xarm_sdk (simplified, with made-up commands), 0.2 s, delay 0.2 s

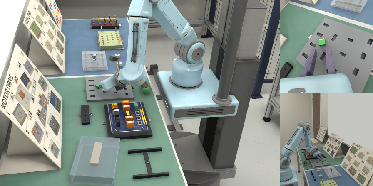R 460 128 46, 53 -63 -57, -77 -64 -1, 26. Base. Camera 562 1447 852, -16 -82 -54, -99 16 4
arm.set_servo_cartesian([460.3, 128.2, 45.9, -179.1, -55.0, -51.2])
arm.set_gripper_position(305)
base.move(0.0, 0.0, 0.0)

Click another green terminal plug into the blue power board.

arm.set_servo_cartesian([470.7, 117.1, 31.1, -180.0, -55.2, -50.5])
base.move(0.0, 0.1, 0.0)
